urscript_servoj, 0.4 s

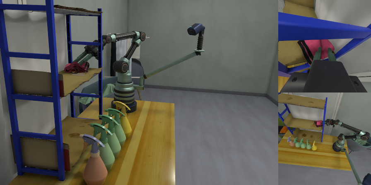R joints 31 -49 146 24 -17, 312 -190 355, 74 -45 -50, -37 -89 25, 22. Camera 1427 287 570, -95 -12 -30, -14 99 4
servoj([0.5474, -0.8571, 2.5407, 0.4158, -0.2920])
rq_move(186)

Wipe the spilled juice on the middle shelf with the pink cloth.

servoj([0.5318, -0.8416, 2.5383, 0.4028, -0.2885])
rq_move(167)
